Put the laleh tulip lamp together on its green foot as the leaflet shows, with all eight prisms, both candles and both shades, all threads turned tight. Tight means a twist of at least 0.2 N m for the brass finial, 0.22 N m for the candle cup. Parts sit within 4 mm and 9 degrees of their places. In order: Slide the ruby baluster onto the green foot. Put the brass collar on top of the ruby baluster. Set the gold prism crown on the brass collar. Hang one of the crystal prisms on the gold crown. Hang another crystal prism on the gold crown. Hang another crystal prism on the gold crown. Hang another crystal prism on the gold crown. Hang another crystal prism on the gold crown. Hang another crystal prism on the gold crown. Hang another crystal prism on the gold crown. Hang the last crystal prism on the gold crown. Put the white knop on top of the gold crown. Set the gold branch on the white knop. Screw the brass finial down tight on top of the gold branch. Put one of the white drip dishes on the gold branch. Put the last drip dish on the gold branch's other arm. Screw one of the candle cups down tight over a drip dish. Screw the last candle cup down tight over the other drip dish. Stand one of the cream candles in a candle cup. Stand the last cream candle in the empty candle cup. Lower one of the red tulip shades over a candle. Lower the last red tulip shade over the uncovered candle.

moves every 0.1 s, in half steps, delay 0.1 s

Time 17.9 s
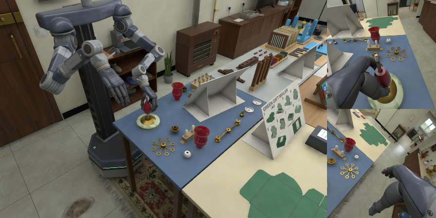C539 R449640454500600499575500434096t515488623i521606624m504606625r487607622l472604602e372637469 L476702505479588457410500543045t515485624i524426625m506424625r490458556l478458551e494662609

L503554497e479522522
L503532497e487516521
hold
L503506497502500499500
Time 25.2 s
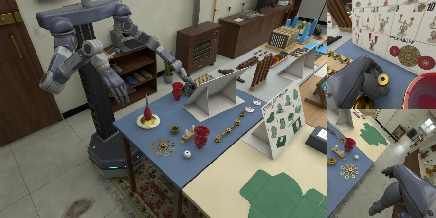C539 R449640454500600499575500434096t515488623i521606624m504606625r487607622l472604602e372637469 L551723578498589455400500505025t515482624i515426625m506456575r490460566l478461559e483658656

Lt500489500i500512500
Lt500500499i500502499m500500499r500500499l501500500
Lt500494498i501507497m500500497r500500497l501499498
Lt501489497i502512496
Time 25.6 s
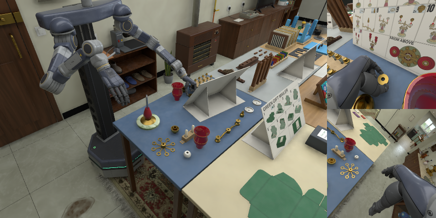C539 R449640454500600499575500434096t515488623i521606624m504606625r487607622l472604602e372637469 L551723578498589455400500505017t515477624i515433626m506456574r490460566l479461560e483658657

Lt501487497m500500497r500500497l501500497
Lt501486497i502512497m500500497r500500497l501500497
L506502499t501486497m500500497r500500497
L506496499m500500497r500500497l500500498
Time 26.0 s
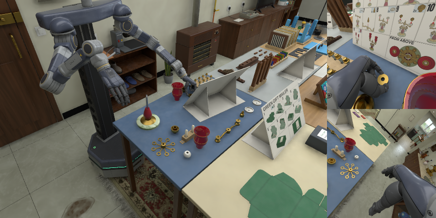C539 R449640454500600499575500434096t515488623i521606624m504606625r487607622l472604602e372637469 L551723578498589455400500505016t515476624i515434625m506456570r490460562l479461556e483658657

L506476499i501513497m500500497r500500497l500500498
L505452498500502500500
L503426497500506500500m500500497r500499497l500499498e483454565
L499404494500508500500e489438568
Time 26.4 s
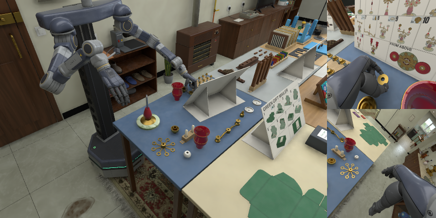C539 R449640454500600499575500434096t515488623i521606624m504606625r487607622l472604602e372637469 L551714578498589455400501506015t515475624i515434625m506456567r490460559l479461554e483656659

L492396488501508502500i502513496m500500497l500499498e487436565
L487396482501510502500e488436560
L481400473500510500500m500499498r499499499l500499499e489438553
L473406464500510500500
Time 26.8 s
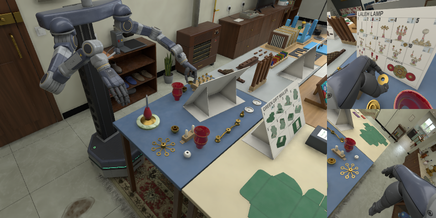C539 R449640454500600499575500434096t515488623i521606624m504606625r487607622l472604602e372637469 L548691576495589455401501512015t515476624i515434625m507456564r490459557l479459552e489644664

L462414454499510503500
L452424447499510503500r500499499l500499499
L446436439500508500500e499466518
L439446431500508500500e507470506
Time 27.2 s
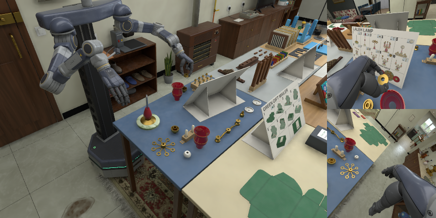C539 R449640454500600499575500434096t515488623i521606624m504606625r487607622l472604602e372637469 L537672565491589455402500519016t515476624i515434625m506455563r490458556l478458551e494635663

L434460426500510500500e511480495
L431472424500510500500e515486485
L427484421499508503500e519492474
L429490420498508501500e520494462
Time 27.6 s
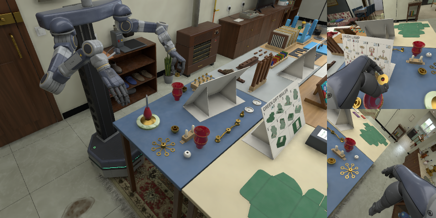C539 R449640454500600499575500434096t515488623i521606624m504606625r487607622l472604602e372637469 L521663549489589457403500526016t515476624i515434625m506455563r490458556l478458551e502631653

L427496421498510501500e520494452
L426500419501510502500e521498440
L424504418501510502500e520498427
L426502417498508501500e515498421
